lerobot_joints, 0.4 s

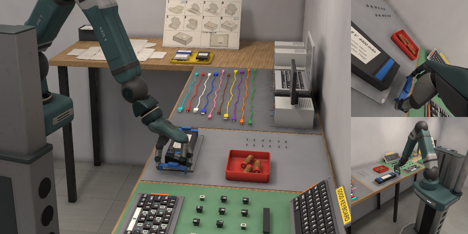R joints 96 27 128 -13 -13, 13 -488 31, -14 -2 -99, 8 -100 1, 47, tips 15 4 125, 15 88 126, 6 43 69. Torso joints 625. Base. Camera -1256 -999 681, 87 35 -35, 37 -93 0
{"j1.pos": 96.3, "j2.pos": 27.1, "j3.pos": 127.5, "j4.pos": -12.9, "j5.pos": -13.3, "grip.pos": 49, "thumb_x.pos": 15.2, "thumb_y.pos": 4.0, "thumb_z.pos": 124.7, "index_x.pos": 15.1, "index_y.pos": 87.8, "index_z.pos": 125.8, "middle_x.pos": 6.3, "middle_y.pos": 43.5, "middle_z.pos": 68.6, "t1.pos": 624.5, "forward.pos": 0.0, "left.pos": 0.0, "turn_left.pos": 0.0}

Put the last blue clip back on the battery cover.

{"j1.pos": 92.5, "j2.pos": 20.2, "j3.pos": 127.5, "j4.pos": -3.5, "j5.pos": -13.1, "grip.pos": 33, "thumb_x.pos": 16.1, "thumb_y.pos": 25.5, "thumb_z.pos": 123.5, "index_x.pos": 16.3, "index_y.pos": 67.0, "index_z.pos": 124.4, "middle_x.pos": 6.3, "middle_y.pos": 43.5, "middle_z.pos": 65.2, "t1.pos": 624.5, "forward.pos": 0.0, "left.pos": 0.0, "turn_left.pos": 0.0}
